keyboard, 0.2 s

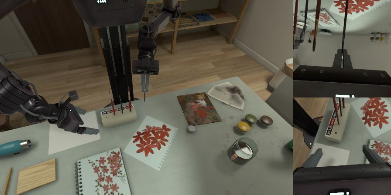R -230 544 363, 44 83 35, 62 0 -79, 110. L -4 451 460, -2 39 -92, 100 2 -1, 3. Base. Camera 658, 0 74 67, 100 -1 0

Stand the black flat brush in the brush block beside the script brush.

L> a25 r10 w25 k8 e1 l1 x3
